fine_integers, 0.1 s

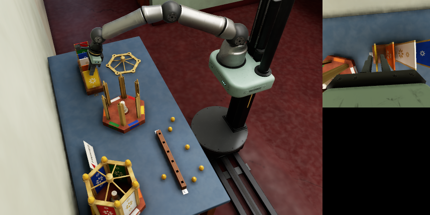R 791 -173 154, 34 -2 -94, 0 -100 2, 23. Camera 852 1023 1202, -23 -60 -76, -93 36 0
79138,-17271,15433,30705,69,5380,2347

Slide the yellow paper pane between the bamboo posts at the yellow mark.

79158,-17255,15459,30706,68,5382,47
